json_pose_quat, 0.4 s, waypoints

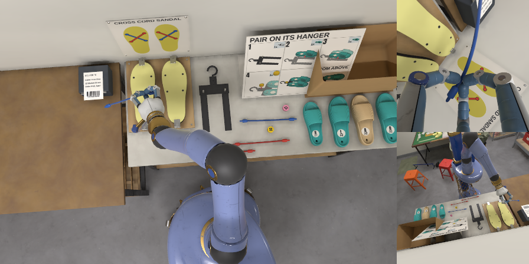R 638 74 958, 82 5 -57, 57 -2 82, 4, tips 0 -13 133, 7 5 133, -7 5 132. Base. Camera 230 20 2160, 16 -6 -98, -37 -93 -1
{"arm": {"position": [0.638, 0.074, 0.958], "rotation": [0.309, 0.623, 0.629, 0.347], "gripper": 0.004, "thumb": [0.000, -0.013, 0.133], "index": [0.007, 0.005, 0.133], "middle": [-0.007, 0.005, 0.132]}, "base": [0.000, 0.000, 0.000]}

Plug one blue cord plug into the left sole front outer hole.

{"arm": {"position": [0.677, 0.093, 0.932], "rotation": [0.258, 0.727, 0.450, 0.450], "gripper": 0.000, "thumb": [0.000, -0.010, 0.131], "index": [0.005, 0.002, 0.131], "middle": [-0.005, 0.003, 0.131]}}
